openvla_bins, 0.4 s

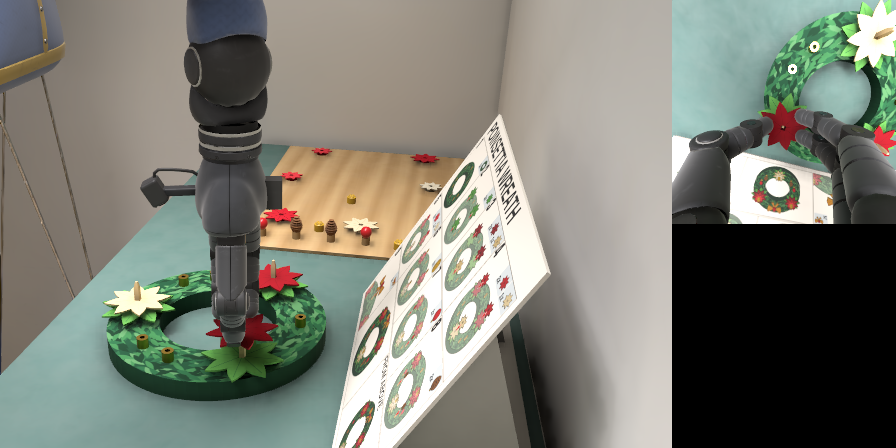R -108 95 759, -4 92 39, -10 -40 91, 28, tips 0 -26 176, 15 23 177, -15 27 178. Base. Camera 476, 3 -92 -40

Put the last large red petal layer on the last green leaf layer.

128 134 131 128 128 128 23 128 128 128 128 128 128 128 128 128 128 128 128
